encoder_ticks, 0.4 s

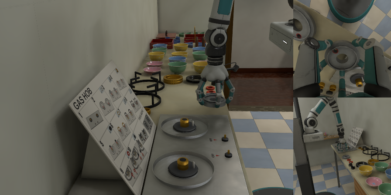R joints -14 36 133 0 10 -50, 402 88 63, 0 0 -100, 44 90 0, 88, tips 0 -52 146, 50 -16 146, 31 42 146, -31 42 146, -49 -16 146. Torso joints 840. Base. Camera 505 1265 521, 13 -93 -35, -99 -13 -4
1885,2463,3563,2047,2165,1482,88,0,-52,146,50,-16,146,31,42,146,-31,42,146,-49,-16,146,840,0,0,2048

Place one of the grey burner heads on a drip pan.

1748,2474,3461,2047,2258,1784,74,0,-29,140,18,-6,136,12,16,137,-12,16,137,-18,-6,137,840,0,0,2048
